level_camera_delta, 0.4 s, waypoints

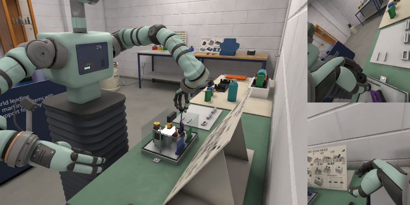R -134 258 344, 54 57 62, 75 0 -66, 35, tips 13 15 104, 20 63 105, 6 63 105. L 120 333 797, 0 100 0, 47 0 -88, 34, tips 12 -16 105, 21 -62 105, 5 -63 105. Base. Camera 469, -1 36 93, 100 2 0

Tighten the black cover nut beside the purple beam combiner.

R500500500501500500501t500500500i500501500m500500500 L499500500500496500501t501501500m500500500 B499501500
